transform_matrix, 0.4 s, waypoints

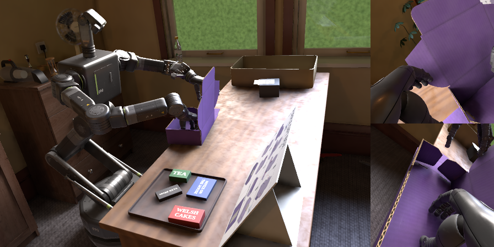R 590 -63 797, 1 0 -100, 13 99 0, 48, tips 15 15 124, 21 77 125, 4 78 125, -12 78 122, -28 80 109. L 602 161 887, 42 -30 -86, -85 18 -49, 88, tips 15 5 124, 21 -99 125, 4 -98 125, -12 -99 121, -28 -98 106. Base. Camera 1156 -1166 1446, -42 80 -43, 90 41 -12
right matrix: -0.991 0.131 0.007 0.590 0.131 0.991 0.004 -0.063 -0.007 0.004 -1.000 0.797; gripper: 0.048; thumb: 0.015 0.015 0.124; index: 0.021 0.077 0.125; middle: 0.004 0.078 0.125; ring: -0.012 0.078 0.122; little: -0.028 0.080 0.109
left matrix: -0.306 -0.855 0.420 0.602 -0.935 0.185 -0.304 0.161 0.182 -0.485 -0.855 0.887; gripper: 0.088; thumb: 0.015 0.005 0.124; index: 0.021 -0.099 0.125; middle: 0.004 -0.098 0.125; ring: -0.012 -0.099 0.121; little: -0.028 -0.098 0.106
base: 0.000 0.000 0.000

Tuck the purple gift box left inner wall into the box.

right matrix: -0.991 0.131 0.002 0.589 0.131 0.991 0.000 -0.064 -0.002 0.000 -1.000 0.783; gripper: 0.044; thumb: 0.015 0.020 0.124; index: 0.021 0.082 0.125
left matrix: -0.190 -0.914 0.358 0.618 -0.963 0.103 -0.250 0.160 0.192 -0.392 -0.900 0.887; thumb: 0.015 0.004 0.124; index: 0.021 -0.098 0.125; middle: 0.004 -0.099 0.125; ring: -0.012 -0.098 0.121; little: -0.028 -0.099 0.105
